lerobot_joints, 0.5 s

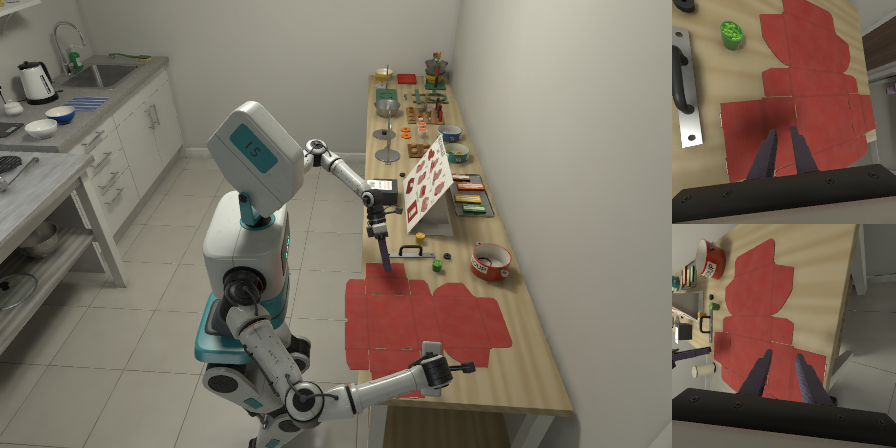R joints 69 55 -60 75 -70 81 22, 551 -267 94, 10 61 -78, -7 -78 -62, 43. L joints 104 61 -115 110 -73 45 43, 482 170 65, 22 -51 -83, -1 -86 52, 25. Torso joints 297. Base. Camera 302 -1015 1166, -1 80 -61, 100 0 0
{"right_j1.pos": 68.6, "right_j2.pos": 55.1, "right_j3.pos": -60.4, "right_j4.pos": 74.8, "right_j5.pos": -70.2, "right_j6.pos": 81.2, "right_j7.pos": 21.5, "right_grip.pos": 34, "left_j1.pos": 104.2, "left_j2.pos": 60.6, "left_j3.pos": -115.2, "left_j4.pos": 110.0, "left_j5.pos": -73.0, "left_j6.pos": 44.7, "left_j7.pos": 43.1, "left_grip.pos": 19, "t1.pos": 297.3, "forward.pos": 0.0, "left.pos": 0.0, "turn_left.pos": 0.0}

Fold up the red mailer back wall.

{"right_j1.pos": 66.8, "right_j2.pos": 49.9, "right_j3.pos": -53.8, "right_j4.pos": 53.3, "right_j5.pos": -47.8, "right_j6.pos": 97.7, "right_j7.pos": 16.1, "right_grip.pos": 35, "left_j1.pos": 97.7, "left_j2.pos": 79.9, "left_j3.pos": -114.5, "left_j4.pos": 132.1, "left_j5.pos": -68.5, "left_j6.pos": 32.1, "left_j7.pos": 37.7, "left_grip.pos": 31, "t1.pos": 298.9, "forward.pos": 0.1, "left.pos": -0.1, "turn_left.pos": 0.0}
